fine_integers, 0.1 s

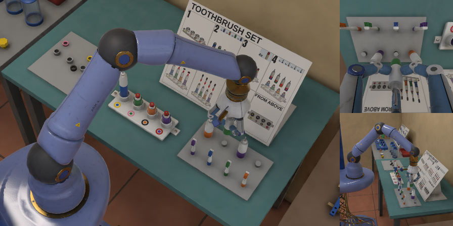R 496 -266 969, 0 0 -100, 50 86 0, 19, tips 0 -19 132, 15 9 132, -15 8 132. Base. Camera -285 -560 2186, 48 31 -82, 58 -81 4
49587,-26605,96939,8198,30303,53,1916,0,-1876,13164,1472,852,13183,-1479,832,13185,0,0,0

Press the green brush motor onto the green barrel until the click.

49544,-26023,99415,8216,30327,61,450,0,-393,12151,-533,-261,11514,502,-267,11472,2,7,0
